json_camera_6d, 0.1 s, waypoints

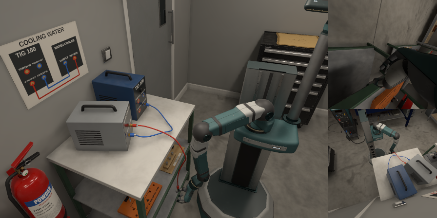R 85 549 1346, -71 25 65, -7 90 -43, 19, tips 15 23 124, 15 71 126, 6 43 74. Base. Camera 1725, -3 -81 -59
{"arm": {"position": [0.085, 0.549, 1.346], "rotation": [0.696, 0.352, 0.626, -0.072, 0.901, -0.428], "gripper": 0.019, "thumb": [0.015, 0.023, 0.124], "index": [0.015, 0.071, 0.126], "middle": [0.006, 0.043, 0.074]}, "base": [0.000, 0.000, 0.000]}

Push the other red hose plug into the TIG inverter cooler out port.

{"arm": {"position": [0.086, 0.561, 1.355], "rotation": [0.696, 0.352, 0.625, -0.069, 0.900, -0.430], "gripper": 0.019, "thumb": [0.015, 0.023, 0.124], "index": [0.015, 0.070, 0.126], "middle": [0.006, 0.043, 0.074]}, "base": [0.001, 0.000, -0.001]}
